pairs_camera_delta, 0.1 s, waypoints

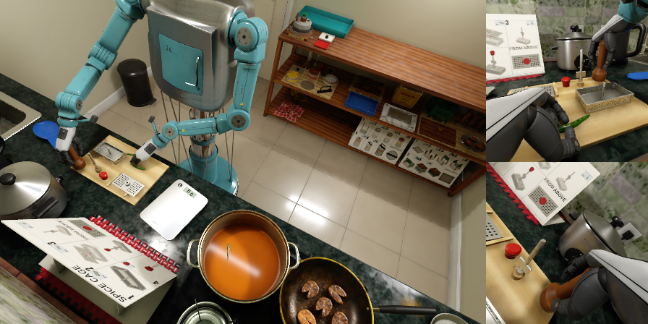R -676 -21 1084, -9 60 80, -32 74 -59, 34, tips 16 22 124, 23 70 125, 6 72 125. L -467 -23 1183, -63 23 74, 42 -70 57, 3, tips 18 -33 107, 18 -59 108, 7 -44 72. Base. Camera 1841, 9 -60 -80

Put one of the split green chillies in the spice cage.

R: position x=+0 y=+0 z=+0 rotation rx=-0.2 ry=+0.3 rz=+0.0 grip=+7 thumb thumb_x=-1 thumb_y=-3 thumb_z=+0 index index_x=+0 index_y=+5 index_z=+0 middle middle_x=+0 middle_y=+3 middle_z=+1 | L: position x=+1 y=+3 z=+5 rotation rx=+0.3 ry=-0.5 rz=-0.8 grip=-3 thumb thumb_x=+0 thumb_y=-3 thumb_z=+0 index index_x=+1 index_y=+7 index_z=+0 middle middle_x=+0 middle_y=+0 middle_z=+2 | base forward=+0 left=+1 turn_left=+0.0
